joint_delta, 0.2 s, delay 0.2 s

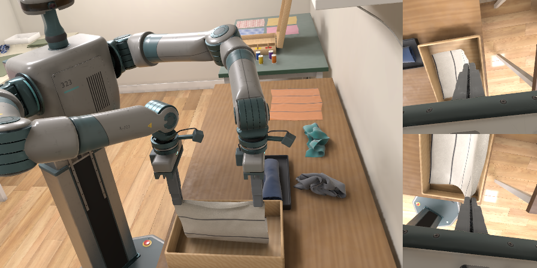R joints 102 25 -106 110 96 -76 53, 545 -69 232, 0 0 -100, 50 -87 0, 3. L joints 99 9 -110 63 106 -77 80, 737 37 231, 1 0 -100, 49 -87 0, 2. Torso joints 785. Base. Camera 1171 -601 895, -59 63 -50, 77 62 -13

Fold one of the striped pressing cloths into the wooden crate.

R495458507508496502552498 L510560497588484513527498 B500500500
